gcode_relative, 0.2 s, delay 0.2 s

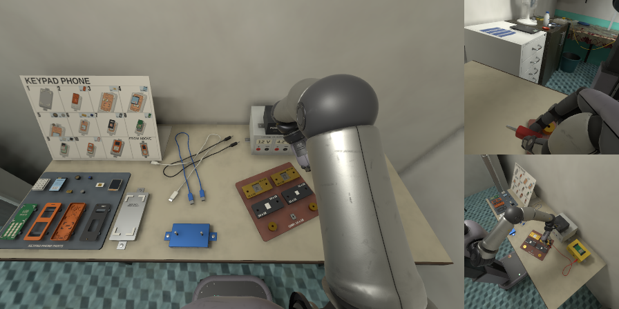R 443 -263 112, -1 -62 -78, -100 2 0, 0, tips 13 29 104, 14 47 105, 5 38 53, -8 36 47. Base. Camera 126 -1 587, 61 0 -79, 0 -100 0

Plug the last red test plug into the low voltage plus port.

G91 G1 X5.9 Y8.2 Z-4.8 A0.0 B0.1 C8.2 S0.3
